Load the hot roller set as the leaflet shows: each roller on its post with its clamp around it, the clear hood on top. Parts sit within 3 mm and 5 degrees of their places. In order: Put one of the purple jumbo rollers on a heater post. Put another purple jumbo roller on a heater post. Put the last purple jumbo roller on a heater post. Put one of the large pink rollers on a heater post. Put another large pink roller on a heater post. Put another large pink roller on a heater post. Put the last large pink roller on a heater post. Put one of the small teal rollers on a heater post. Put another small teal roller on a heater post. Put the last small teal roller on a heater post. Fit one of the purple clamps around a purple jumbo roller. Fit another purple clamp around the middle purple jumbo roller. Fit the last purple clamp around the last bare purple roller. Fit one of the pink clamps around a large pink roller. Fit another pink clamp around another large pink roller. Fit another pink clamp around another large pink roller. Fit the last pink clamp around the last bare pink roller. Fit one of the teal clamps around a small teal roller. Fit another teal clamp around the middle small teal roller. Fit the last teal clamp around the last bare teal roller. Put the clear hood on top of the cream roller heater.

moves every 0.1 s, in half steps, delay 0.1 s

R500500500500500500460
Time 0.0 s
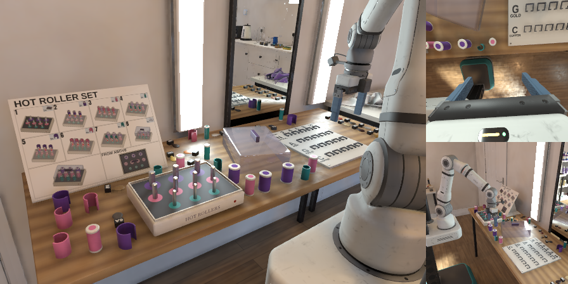C524 R602571470500600499583501556110e587462394

R493500500500500500460
R480502499500500500460
R463514498500500500460
R447530496500500500460
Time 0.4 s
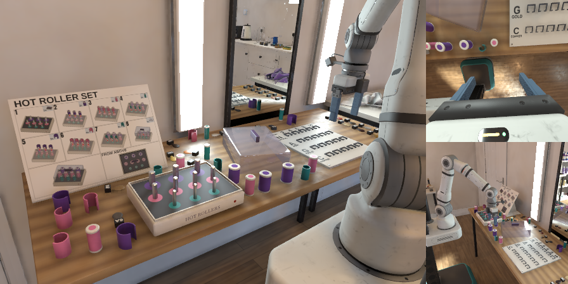C524 R598573470500600499583501556089e586462394

R436546497500502500467
R426556496
R421562496501502502500
R420564495
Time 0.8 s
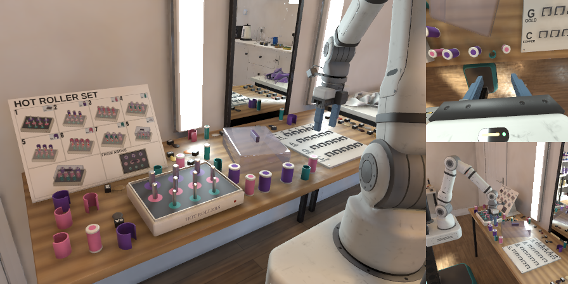C524 R585582469500600499583500555058e583463398

R423566495
R427566495500502500500
R438562497
R453556497
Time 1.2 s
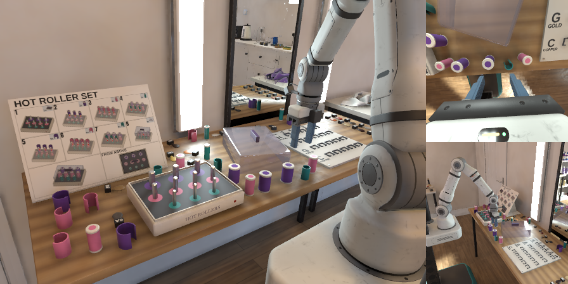C524 R569596468501600499584500554056e576467406

R470546498501500502500
R483536499
R492522498
R497508499
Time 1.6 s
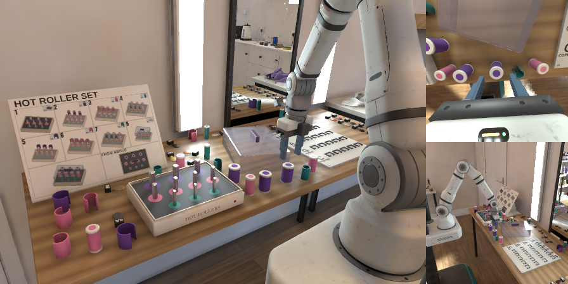C524 R564606468500600499584500554056e572471414

hold
hold
R500502500
R501514497
R502532496
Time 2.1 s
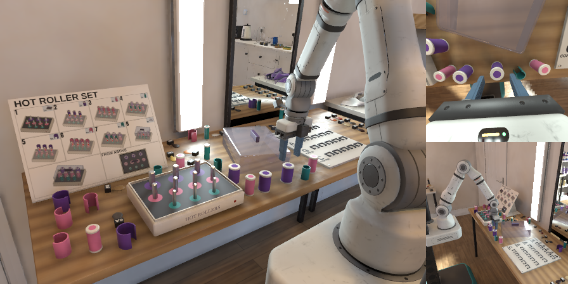C524 R563606468500600500584500554056e572472415

R502550499
R500556500
R499544498
R499526498
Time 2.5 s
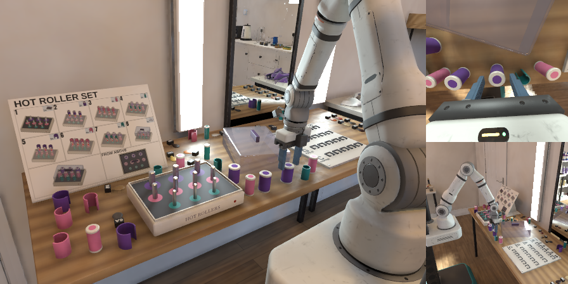C524 R564615468500600499584500554056e571476421

hold
hold
hold
R502500499502500499474
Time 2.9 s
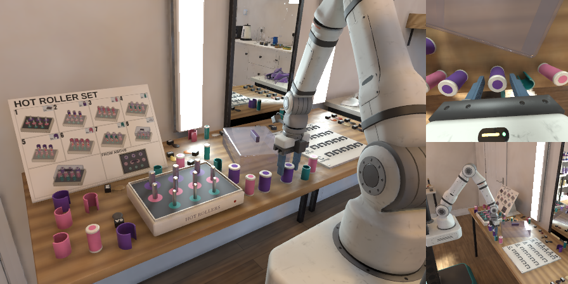C524 R563619468500600500584500554056e570478424

hold
R500500500500500500500
hold
hold
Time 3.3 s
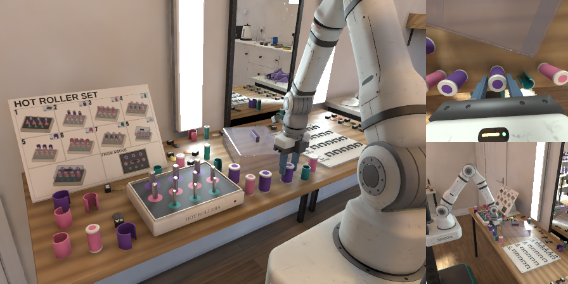C524 R564619468500600500584500554037e570478424

hold
R500492500
R500476500
R497456499500500500490
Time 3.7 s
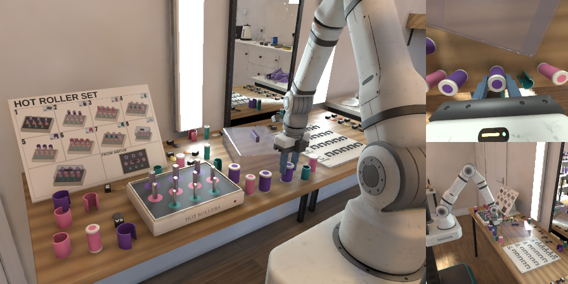C524 R564618468500600500584500554037e570478423

R491434497
R474422493
R452418486
R429428479
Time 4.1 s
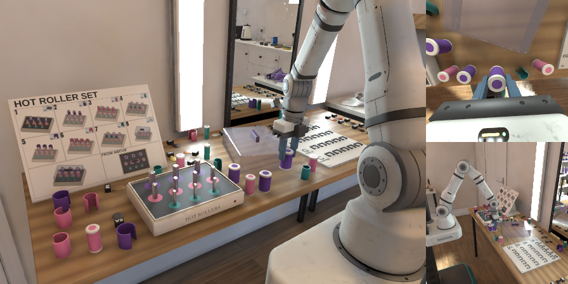C524 R560604467500600500584500554037e571471414

R413444476
R403462472
R400474472
R398480471499500503500
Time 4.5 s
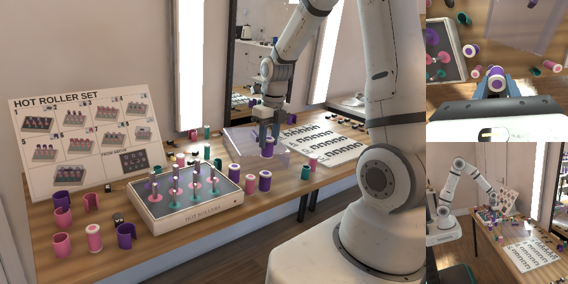C524 R541593462501600500584499554037e566467403

R395486471
R393490472
R395492471
R396490472
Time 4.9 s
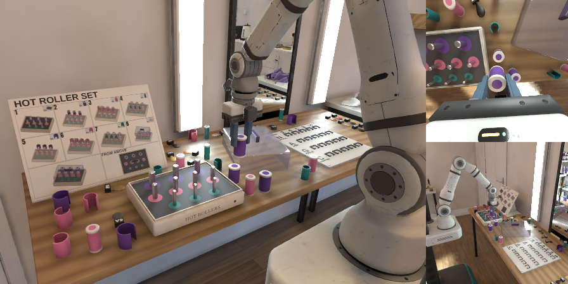C524 R516589455501600500584499554037e555467399

R395490471
R395492471
R395492471
R396490472
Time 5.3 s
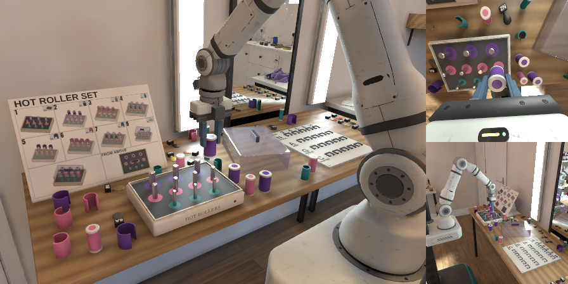C524 R494587449501600500584499554037e545470398

R396490472
R398494471
R398498471
R406502473
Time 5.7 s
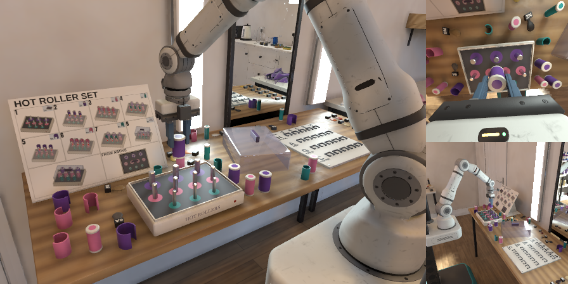C524 R475586444501600500584499554037e537474397

R421508478
R442514485
R465520490
R482518495
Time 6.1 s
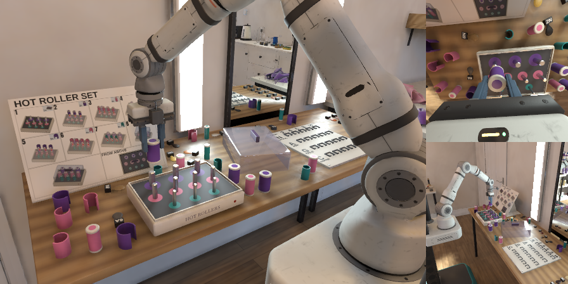C524 R460588440501600500584499554037e527480397

hold
hold
hold
hold
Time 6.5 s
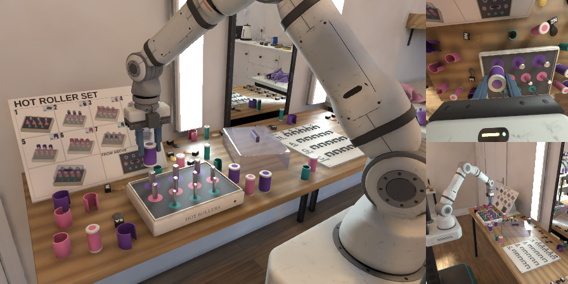C524 R458590439500600500584500554037e525481397

R503518501
R504536502
R501540502
R500532500
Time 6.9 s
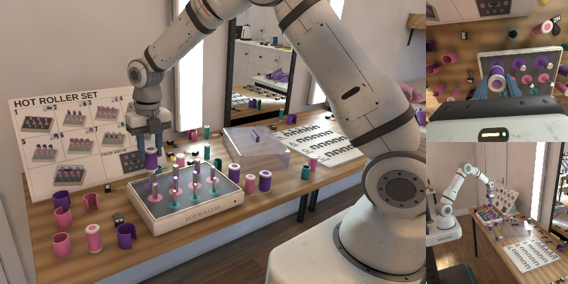C524 R459595440500600500584500554037e524483398

R502534499
R502542499
R500542500
R500536500
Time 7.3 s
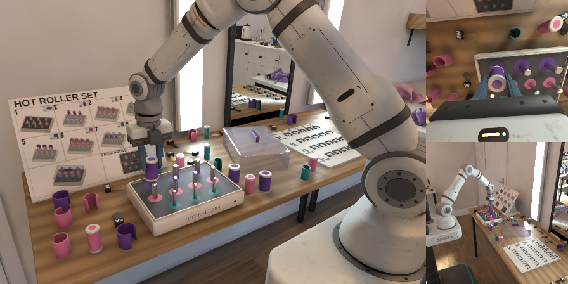C524 R459603440500600500584500554037e521486400

R500526500
R500518500
R500508500
hold
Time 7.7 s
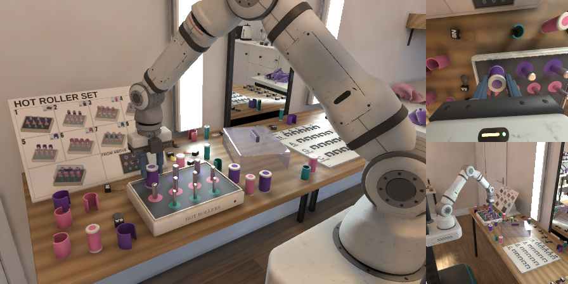C524 R459608440500600500584499554037e519489402

hold
R500504500500500500512
hold
hold
hold
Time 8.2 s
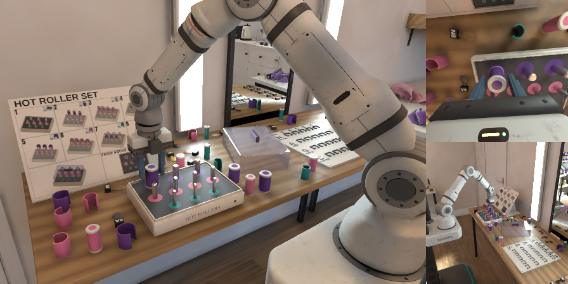C524 R459609440501600500584499554049e518489402

R500490500
R500476500
R503454501500498500507
R510434501500494500500
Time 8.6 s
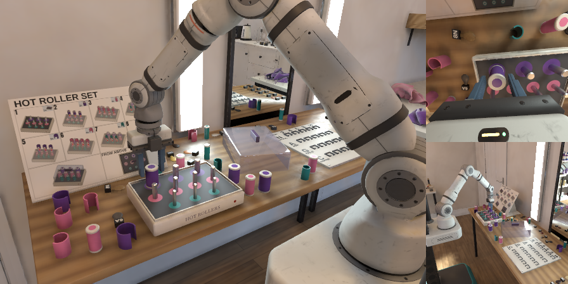C524 R459604440501600500584499555049e520487401

R528424506500488500500
R556428509499482498500
R581448514499478498500
R596472516500476500500
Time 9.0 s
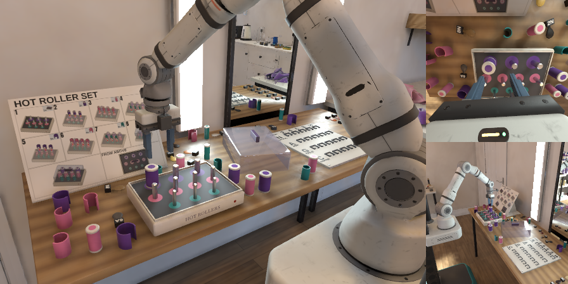C524 R467590441501600500578499563056e528480398

R603494519500474500500
R606508519499474498500
R605518518499472498500
R603522519500470500500
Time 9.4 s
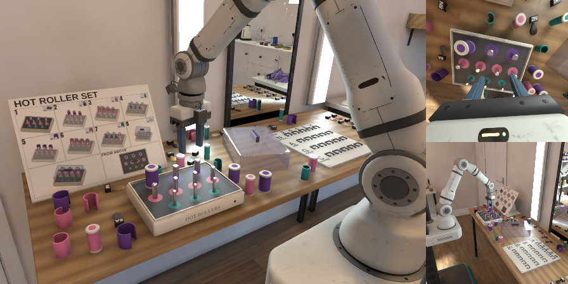C524 R489590445500600500565500576056e541472397

R603522519502470499500
R605522518502472499500
R603522519502472499500
R603524519502472499500
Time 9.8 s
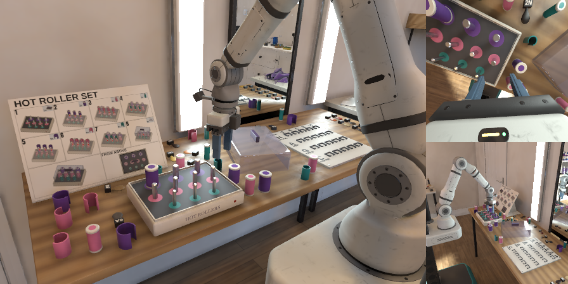C524 R511594448500600500547500588056e551469398

R603526519501474497500
R600530518499478498500
R589532516499480498500
R575534513502484499500
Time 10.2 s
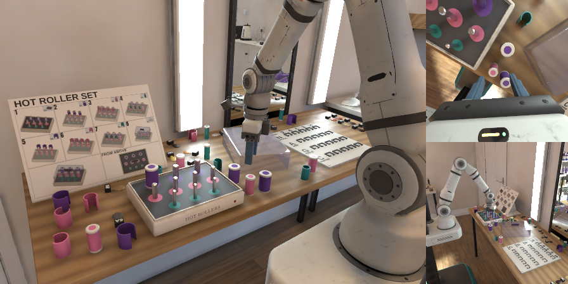C524 R532600452499600499530501595056e559468402

R553532508502488499500
R532530505
R515522505499496498500
hold
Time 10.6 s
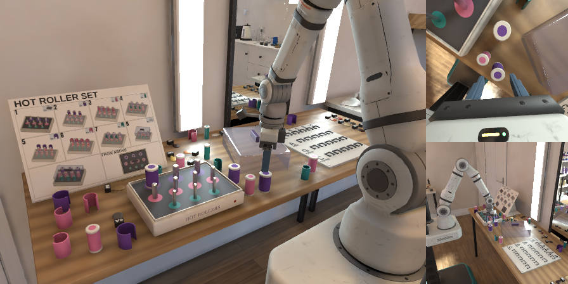C524 R542607454500600500523500597056e562469407

hold
hold
hold
R502516499
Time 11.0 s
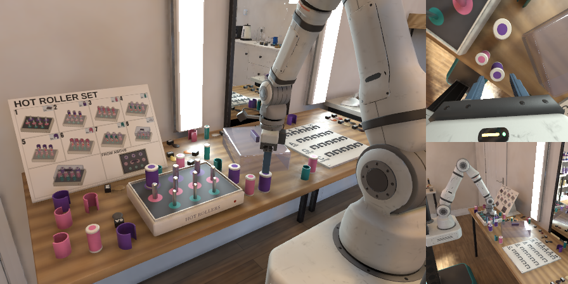C524 R543608454500600499522501598056e562470408

R502532499503500501500
R502544499
R500546500500500500500
R500538500
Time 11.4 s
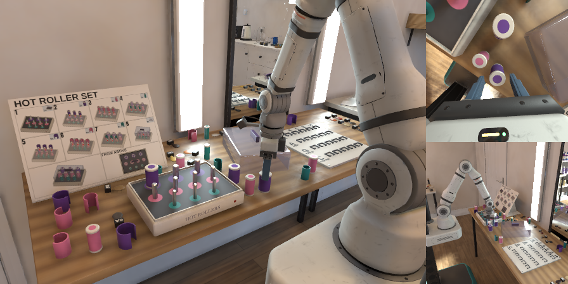C524 R543615454500600500522500598056e560473412

R501522502
R500508500
hold
hold
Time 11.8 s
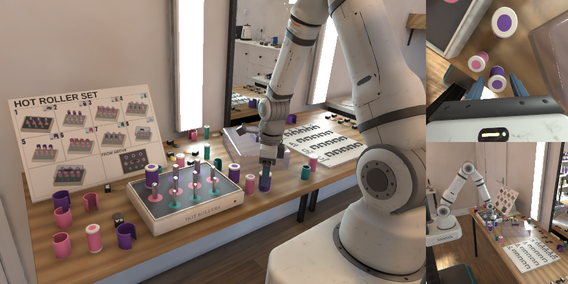C524 R543619454500600500522500598056e558476417

R500500500500500500473
hold
hold
hold
hold
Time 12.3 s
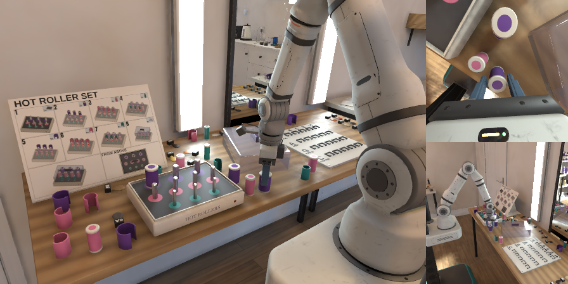C524 R543619454500600500522500598038e558476417

hold
R502496499
R502482499
R500464500500502500490
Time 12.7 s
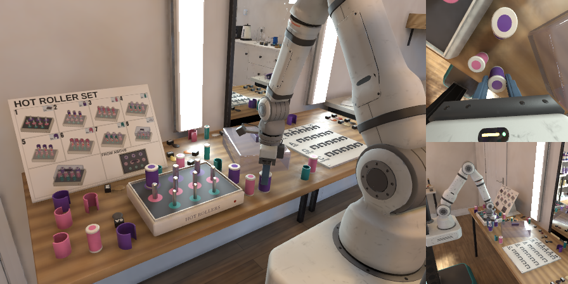C524 R543618454500600500522500598037e559475416

R499438498500506500500
R496416498500512500500
R488400493500520500500
R473396489500524500500
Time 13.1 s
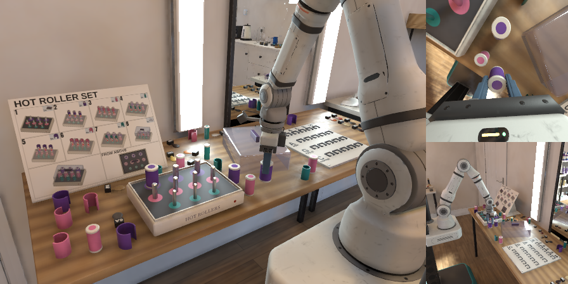C524 R543607454500600500526500597037e562469407

R450412478500526500500
R424434468498528501500
R407464463497530499500
R395486463498532501500
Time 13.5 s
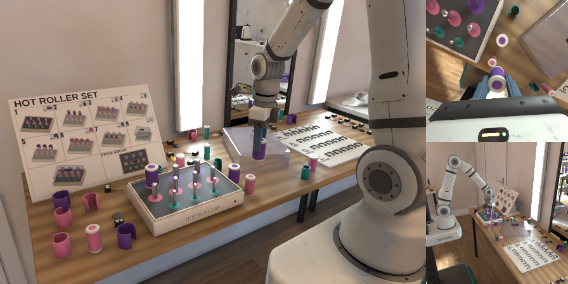C524 R533588449500600501544499590037e564463392

R388498471498532501500
R385500482498532501500
R384500494498532501500
R385500506499530503500
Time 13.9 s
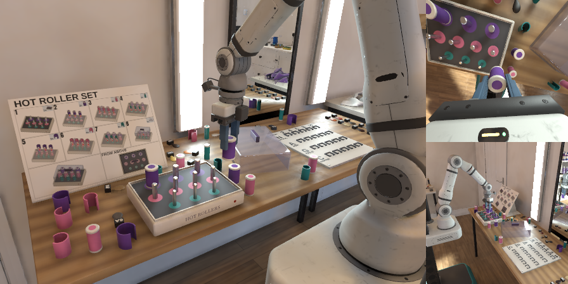C524 R510586443501600500564499577037e555465392

R387500517501528502500
R392504525500526500500
R407512525498522501500
R423520521499516503500
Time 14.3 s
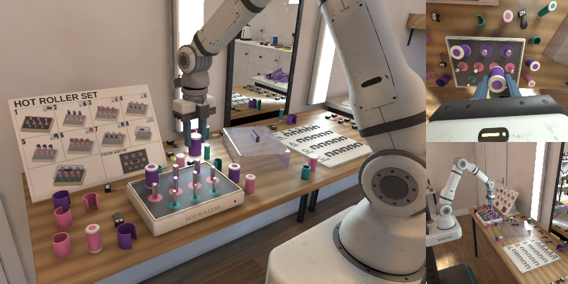C524 R484586447502600500580499560037e538474399

R452526515501512502500
R476528506
R492518503
R498506501501502502500
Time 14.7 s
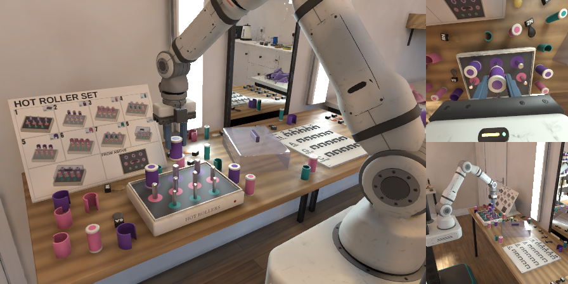C524 R475591450501600499584499554037e533478402

hold
R500500500500500500500
R500502500
R502512499
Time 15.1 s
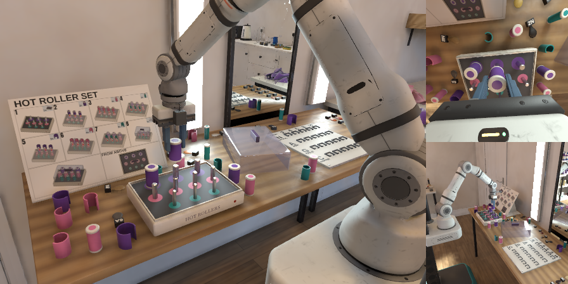C524 R474592450501600500584500553037e533479402

R502524499
R500530500
R500532500
R500536500
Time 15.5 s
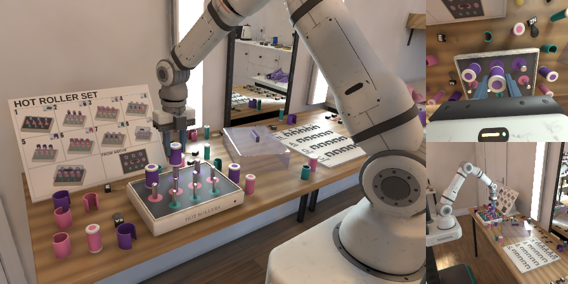C524 R474596450501600500584499554037e531480403

R500540500
R500540500
R500536500
R502526499
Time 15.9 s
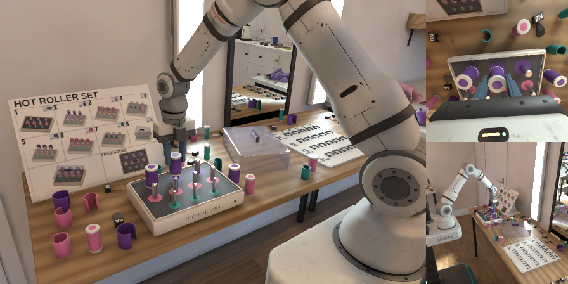C524 R474605450501600500584499554037e527485406

R500518500
hold
hold
R500504500500500500512
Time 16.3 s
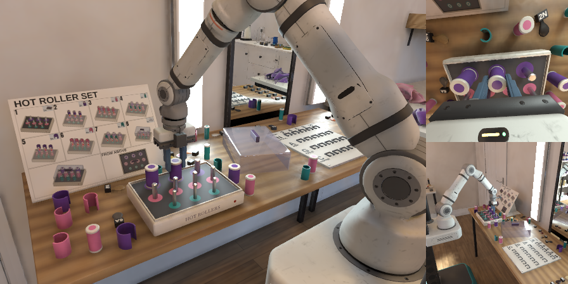C524 R475608450501600500584499554037e526485407

hold
hold
hold
R502496499
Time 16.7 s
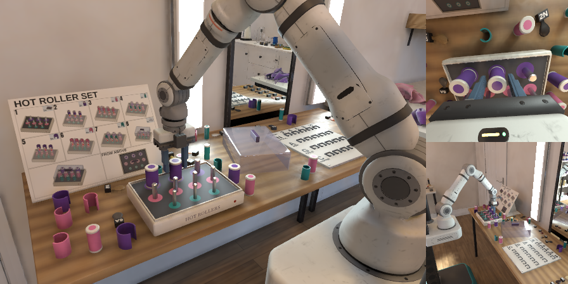C524 R474609450501600500584499554049e526486407

R500484500
R501468502500502500507
R506444501500510500500
R511426502500520500500
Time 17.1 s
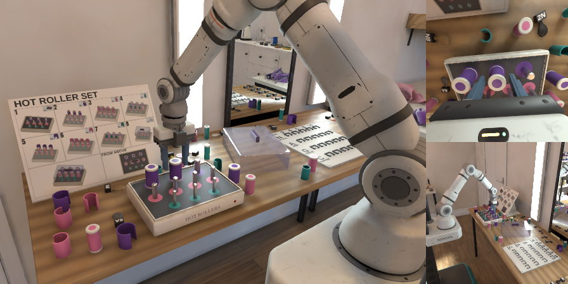C524 R475604450501600500585499552056e529482405

R535424510500534500500
R561438520498544501500
R584470526498552501500
R593502530500558500500
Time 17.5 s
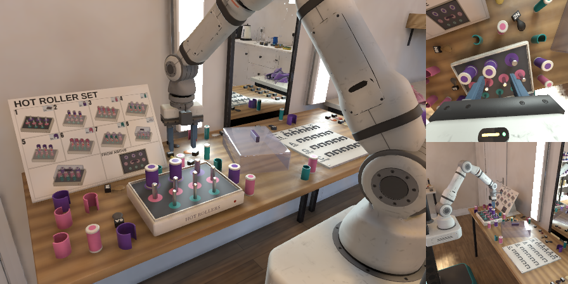C524 R482591452500600500595500533056e537476402

R595526529500560500500
R595536529500558500500
R592542528500556500500
R585544528500552500500
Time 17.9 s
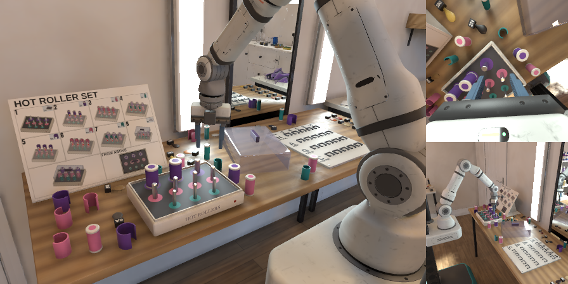C524 R502594458500600500599500490056e546473405

R572544522502542499500
R557544518502530499500
R535538510500520500500
R518530505499512498500
